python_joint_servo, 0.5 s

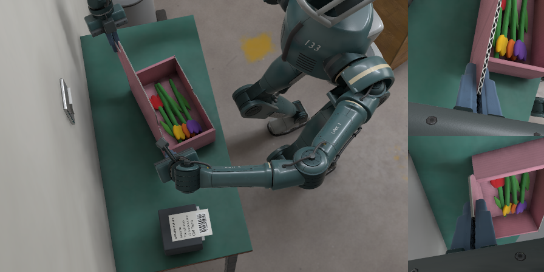R joints 101 37 -85 52 -67 97 -69, 590 -259 195, 0 41 -91, -100 2 0, 2. L joints 104 30 -104 57 -39 76 -70, 596 122 177, -2 -64 -77, -100 3 0, 2. Torso joints 247. Base. Camera 752 683 1648, -17 -36 -92, -89 45 -2
right.servo_j([1.757, 0.650, -1.480, 0.912, -1.173, 1.693, -1.211])
right.gripper.move(0.002)
left.servo_j([1.818, 0.521, -1.812, 0.987, -0.679, 1.329, -1.228])
left.gripper.move(0.002)
torso.move(0.247)
base.move(0.000, 0.000, 0.000)

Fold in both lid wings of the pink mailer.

right.servo_j([1.761, 0.751, -1.482, 1.111, -1.191, 1.596, -0.957])
right.gripper.move(0.001)
left.servo_j([1.879, 0.635, -1.860, 1.237, -0.740, 1.123, -0.986])
left.gripper.move(0.001)
